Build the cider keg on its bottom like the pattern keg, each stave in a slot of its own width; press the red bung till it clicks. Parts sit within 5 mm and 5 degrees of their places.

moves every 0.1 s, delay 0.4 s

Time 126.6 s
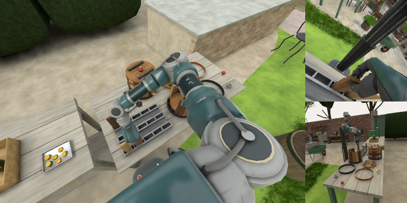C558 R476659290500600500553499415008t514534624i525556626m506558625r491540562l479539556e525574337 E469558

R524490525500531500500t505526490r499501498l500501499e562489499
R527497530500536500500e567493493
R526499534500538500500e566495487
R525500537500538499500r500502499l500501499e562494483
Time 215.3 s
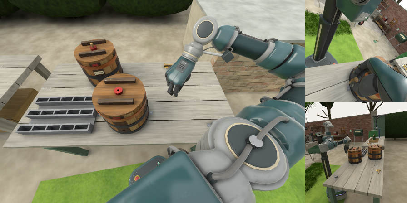C558 R525593321500600500431500427005t516537624i523558625m505557625r490543556l478542551e607550298 E469558

R436489505501518501500
R435495506500518501500e457489530
R436502506500518501500
R441507506501518500500
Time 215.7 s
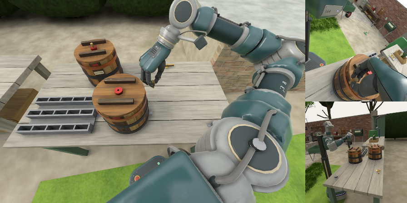C558 R497580323501600500416500446005t516537624i523558625m505557625r490543556l478542551e593551316 E469558

R456515504501514500500
R473518502501509501500
R489514501
R498506500
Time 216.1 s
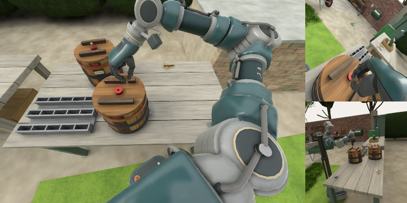C559 R474577326500600500406500466005t516537624i523558625m505557625r490543556l478542551e574547330 E469558

hold
hold
hold
hold
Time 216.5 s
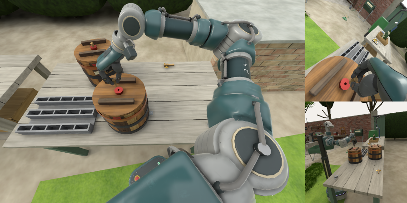C559 R461583327500600500402500479005t516537624i523558625m505557625r490543556l478542551e564548335 E469558

R500500498t500517493
R501500497
hold
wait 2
R501506498499500502500
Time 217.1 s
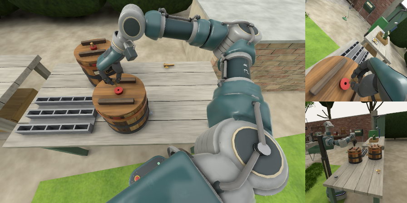C559 R461584327500600500402500479005t515537624i523558625m505557625r490543556l478542551e564548335 E469558

R502512496498500503500
R502512497
R500508498
hold
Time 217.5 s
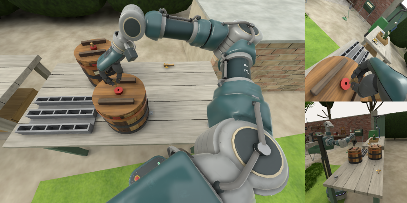C559 R461584327499600500402500479005t515537624i523558625m505557625r490543556l478542551e565548335 E469558

hold
hold
hold
hold
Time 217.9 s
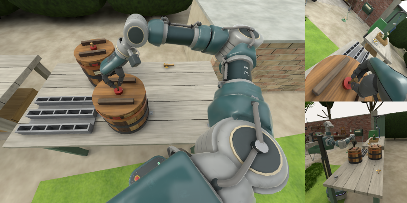C559 R461588326497600499402497479005t515537624i523558625m505557625r490543556l478542551e567551334 E469558

R500503498500500501500
R500506498
R500507498
R500507498
R499508499
R500508499
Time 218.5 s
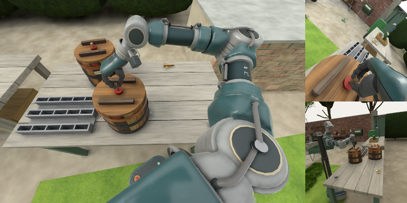C559 R461589326496600498402496479005t515537624i523558625m505557625r490543556l478542551e567551334 E469558

hold
hold
hold
R500507498
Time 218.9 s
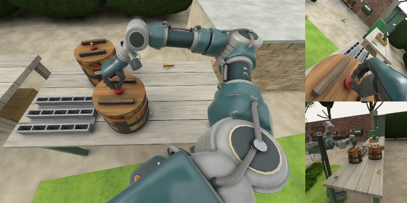C558 R461591327496600499402495479005t515537623i523558625m505557625r490543556l478542551e567552334 E469558

R500509498
R500511498
R501511499
R501511499e503499499
R501511498e501499499
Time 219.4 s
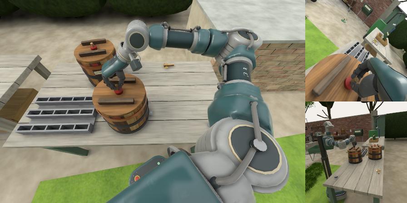C558 R461591327495600499402495479005t515537624i523557625m505557625r490543556l478542551e567553334 E469558

Re503502499
hold
hold
hold
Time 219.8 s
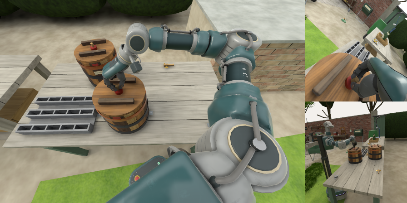C558 R461593327495600499402495479005t515537624i523557625m505557624r490543556l478542551e567553334 E469558

R501504498t500509497i499494498m500495498
R501503498t500501500i500499500m500499500
R500502498t500499500i500501500m500501500
R500501498t500498500i500502500m500502500
R500500498t500498500i500502500m500502500
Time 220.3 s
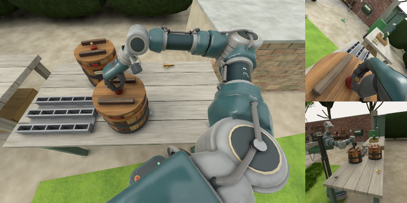C558 R461594327495600499402495479005t515537623i523557625m505557624r490543556l478542551e568553334 E469558

R500496498t500497500i500503500m500502500
R500481498t500489501i500509500m500509500r500498504l501498503
R500464498t500489501i500510500m501512500l500499503
R500455498r500498507l500499503
R499457498i500503500m501504500r500500504l501498506
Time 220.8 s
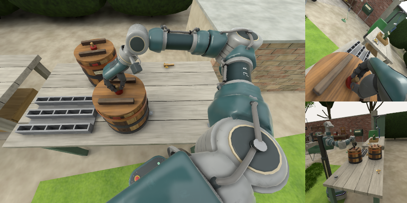C558 R461594326496600498402496479009t515536623i524560625m505559625r490543556l478542551e568553334 E469558

R499473499m501500500r500500504l501498505
R499490499r500500502
Rr500500502l500500502
Rr500500502
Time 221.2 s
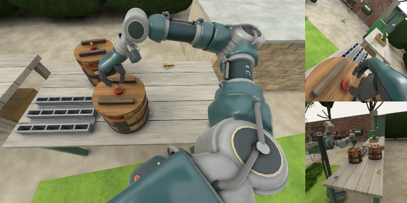C559 R461584326496600498402496479028t515526624i524569625m505569625r490541559l478541553e567549334 E469558

R500500498
Rt500496500i499505501m499496498
Rt500486501i497517502m498484487
Rt500474501i495528501m499476470r500499500
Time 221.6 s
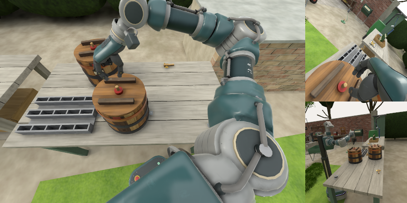C559 R461575326496600498402496479032t514523625i524570625m507571625r490541564l479539558e566546334 E469558

Rt501470498i495529497m501478456
Rt501478497i494518496m501488467
Rr500500501
Rt500495499m500499494
Rm500501496
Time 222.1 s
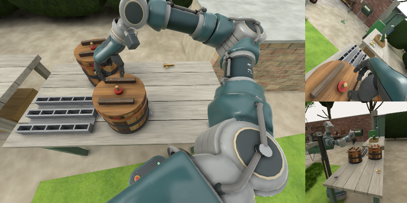C559 R461575326496600498402496479046t514510626i521587628m505554611r490541566l478539559e566546334 E469558

hold
B501500501
B507503510
B518507527
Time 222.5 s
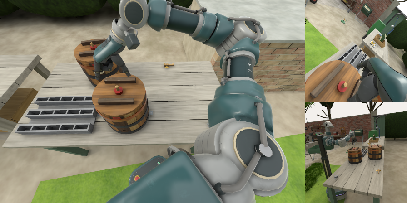C559 R461575326496600498402496479070t515488623i515605624m506543578r490540566l478539559e566546334 E469558

B531512547
B540516560
B543518564
B540517559
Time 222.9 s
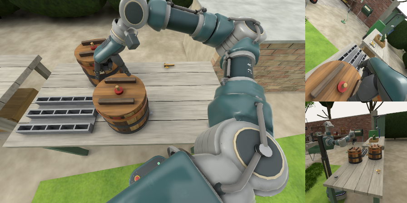C558 R461575326496600499402496479072t515488623i515605624m506544575r490540566l478539559e565546335 E469558

B532513548
B520508530
hold
hold
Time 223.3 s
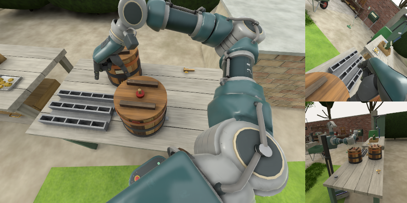C559 R461575326496600498402496479072t515488623i515605624m506544575r490540566l478539559e565546334 E469558

hold
R498500499
hold
hold
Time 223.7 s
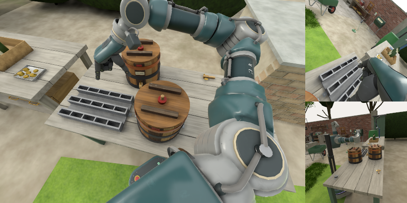C559 R463575325497600498402496479072t515488623i515605624m506544575r490540566l478539559e568546333 E469558

hold
hold
hold
hold
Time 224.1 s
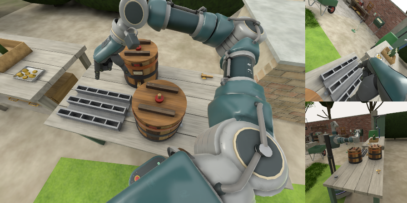C558 R461575326496600498402496479072t515488623i515605624m506544575r490540566l478539559e565546334 E469558

R510504511502507500500t500501500i500499500
R523509524504515500500t500506501i500494501
R535514535506521500500t500512501i500489501
R541516541508524500500t500515501i500490500
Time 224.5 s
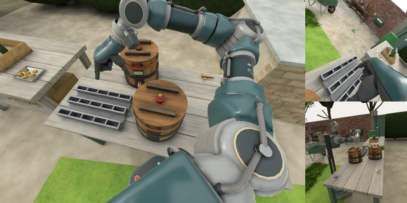C559 R461575326496600498402496479072t515488623i515605624m506544575r490540566l478539559e566546334 E469558

R544517543508525499500t500513500
R545517542508526498500t500513500i500492499
R546517540508525497500t500514500i500489500
R547518538507525496500t500514500i500488500
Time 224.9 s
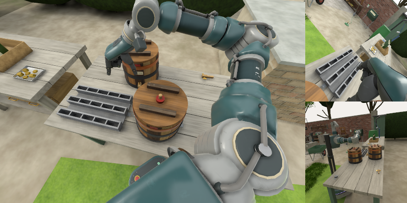C559 R468578333496600502400496493065t515491624i515598626m506544575r490540566l478539559e575548330 E469558

R548519537507524496500t500511500i500488500
R549520535507524496500t500501500i500496500
R551521534507524495500t500503499i500494499m500500499r500500499
R552521532506524494500t500499500i500498500
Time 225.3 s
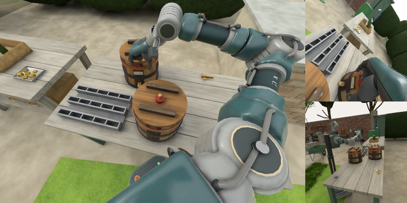C559 R486585352501599514404497529042t515509624i515587625m506544575r490540566l478539559e589551320 E469558

R552522531505523494500t500503500i500495500
R552522530505523493500t500503500m500500501
R552523529504522493500t500506499i500494499m501500500
R552524527504522493500t501514497i501487497m500500497r500500497l501500498
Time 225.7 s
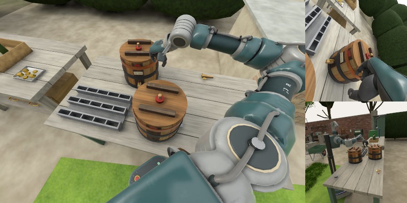C558 R510594370514597521423497563026t515519624i515575625m506544574r490540566l478539559e597552311 E469558

R553527525504521492500t500499500i500499500m500500501r500500501l501500500
R554528523503520492500t500505499i500494499m500500499r500500499l500500499
R553530521502518492500t499494502i499507502m500500502r500500502l500500501
R553532519502517492500l500500501
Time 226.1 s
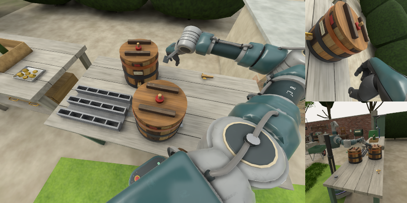C558 R532604384530593520447498585019t515523624i515570625m506543574r490540566l478539559e600553308 E469558

R552534518502516491500e492504510
R552535517501516491500e490505513
R551535516501515491500e486508516
R551535515500514491500
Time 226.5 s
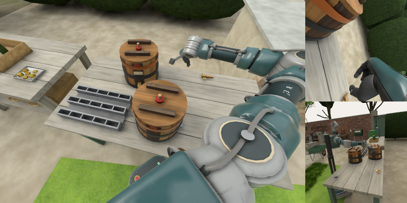C559 R555616394544589513474499597011t515528623i516565624m506543573r490540565l479539559e600554308 E469558

R550535514500513491500
R548535512500512492500
R538530507500508495500
R526524501500504497500
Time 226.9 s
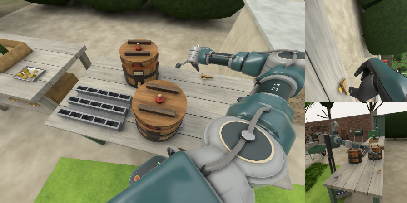C558 R575629401555583503494500600018t515524624i515570626m506543574r490540566l479539560e596557313 E469558

R513513498
R503504498500500500500
hold
hold
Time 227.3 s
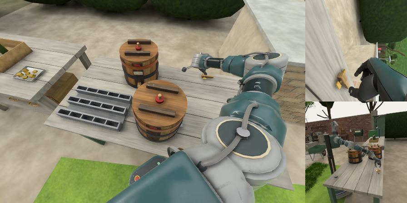C559 R598645406564576491514500599018t515524624i515570626m506543574r490540566l479539560e589563318 E469558

R499499499
hold
hold
hold
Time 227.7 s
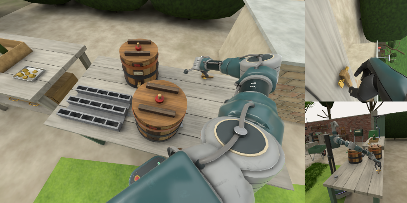C559 R602648406565575490515500599018t515524624i515570626m506543574r490540566l479539560e587564319 E469558

hold
R504504499t500506500i500494500
R509510500499501500500
R513515500t500506500i500494500
R513515499t500505500i500493500
R510512498t500504500i500494500
R508507497t500504500i501493500
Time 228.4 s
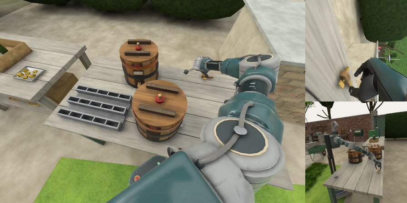C559 R602649406565576490515500599017t515525624i515570626m506543574r490540566l479539560e587565320 E469558

R504503497t500505500i501493500
Rt501503499i501495499
Rt501510497i502489496m500500498r500500498l500500498
Rt502516494i503483492m500500497r500500497
